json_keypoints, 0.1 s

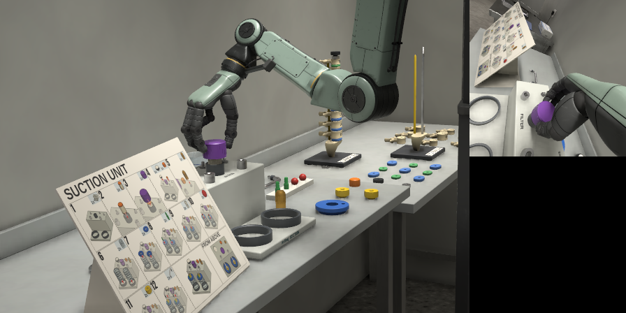R 491 -56 213, -1 0 -100, 70 72 -1, 46, tips 21 23 149, 31 88 150, 8 88 149, -14 51 68. Base. Camera -186 1564 568, 35 -91 -22, -93 -35 -4
{"arm": {"points": [493.2, -56.0, 332.8, 468.6, -79.3, 213.1, 514.4, -32.0, 212.6], "thumb": [20.8, 23.4, 148.7], "index": [30.7, 88.2, 149.8], "middle": [8.3, 88.4, 149.5], "ring": [-13.6, 51.4, 67.8]}, "base": [0.0, 0.0, 0.000]}

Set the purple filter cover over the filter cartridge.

{"arm": {"points": [493.1, -56.0, 323.7, 473.7, -74.1, 203.9, 509.3, -37.3, 203.6], "thumb": [21.9, 38.6, 146.3], "index": [29.8, 81.5, 148.8], "middle": [8.1, 80.9, 147.5], "ring": [-13.5, 50.6, 68.3]}}
